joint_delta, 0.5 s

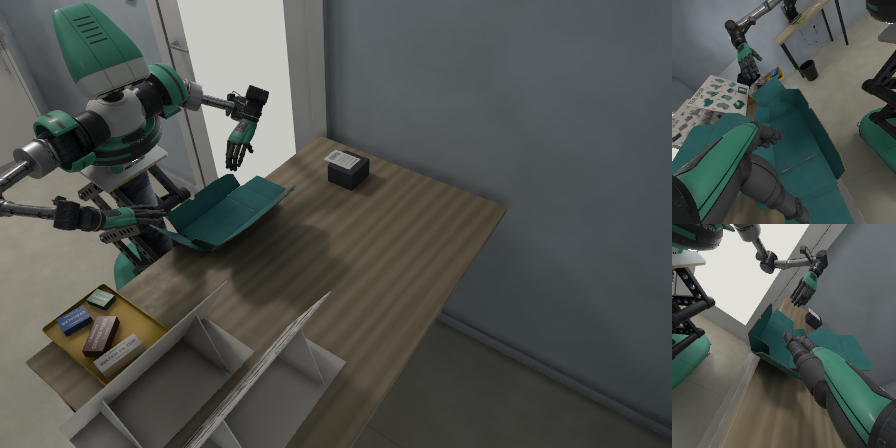R joints 117 78 -97 96 135 -79 -68, 474 -300 975, 2 14 -99, 10 99 14, 28, tips 55 104 74, 26 143 96, 5 151 106, -17 145 97, -39 121 88. L joints 59 45 -22 108 96 -98 -36, 465 161 968, 0 -6 -100, -7 100 -6, 96, tips 15 12 123, 21 -106 124, 4 -106 125, -12 -107 122, -28 -104 102. Torso joints 179. Base. Camera 1517 -764 1931, -42 59 -69, 82 57 -1

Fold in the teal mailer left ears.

R499499499497501500497501t500500500i500500500m500503496r500500500l500502497 L201646766551606593420500t500500500i501499500r500500500l501500500 B500500500
